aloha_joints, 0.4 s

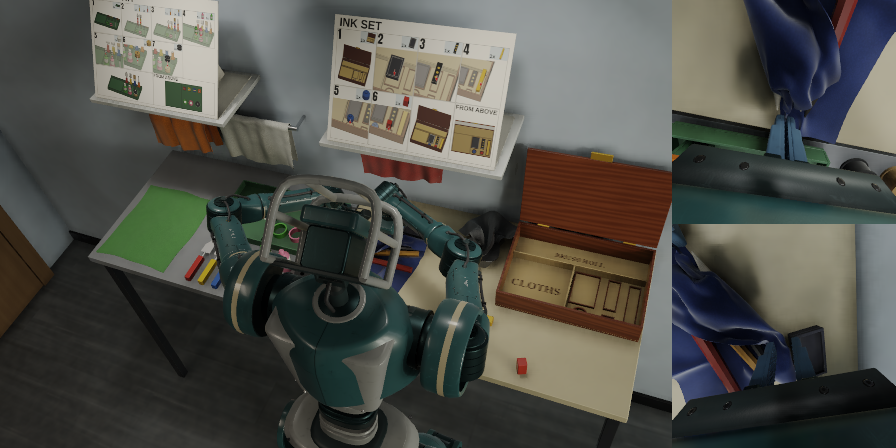R joints 69 -12 -81 48 53 -78 -26, 552 106 50, 27 1 -96, 96 -5 26, 22. L joints 74 47 -96 89 79 -73 -46, 483 255 17, -1 0 -100, -100 0 1, 2. Torso joints 429. Base. Camera -568 -419 1512, 56 36 -75, 39 -91 -15
[1.285, 0.818, -1.667, 1.555, 1.379, -1.267, -0.796, 0.02, 1.204, -0.215, -1.417, 0.840, 0.917, -1.363, -0.446, 0.20, 0.429, 0.000, 0.000, 0.000]

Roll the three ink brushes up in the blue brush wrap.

[1.285, 0.818, -1.667, 1.556, 1.379, -1.268, -0.796, 0.04, 1.217, -0.195, -1.398, 0.900, 0.956, -1.426, -0.492, 0.32, 0.429, 0.000, 0.000, 0.000]
